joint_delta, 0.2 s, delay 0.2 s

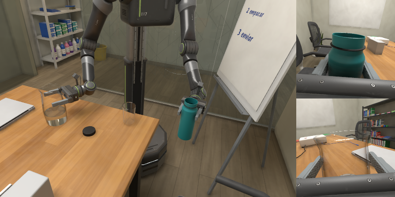R joints -23 20 77 98 69 127, 238 -605 140, 26 -97 0, -97 -26 0, 110. L joints 35 -10 25 121 -45 43, 647 -75 179, 63 -78 0, -78 -63 0, 67. Torso joints 872. Camera 1181 -563 665, -76 41 -51, 44 90 6

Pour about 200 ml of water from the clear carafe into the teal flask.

R498499503501500498460 L499500503498501502490
